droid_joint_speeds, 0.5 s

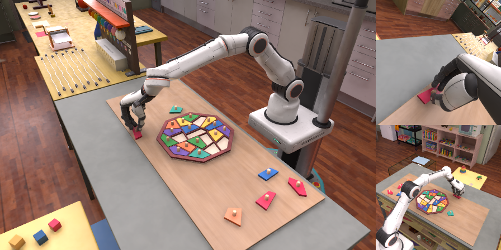R joints 5 37 68 -56 71 54, 784 -173 50, 0 0 -100, 43 -90 0, 15, tips 21 47 176, 34 83 178, 9 84 178, -14 57 94, -30 55 85. Torso joints 376. Base. Camera 1097 796 797, -41 -69 -60, -85 52 -1

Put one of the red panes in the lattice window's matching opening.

[0.00, 0.01, 0.03, 0.00, -0.04, 0.04, 1.00, 0.001, 0.011, 0.000, 0.000, -0.018, 0.001, 0.000, -0.016, 0.000, 0.000, 0.000, 0.000, 0.000, 0.000, 0.000, 0.000, 0.000, 0.000, 0.000]
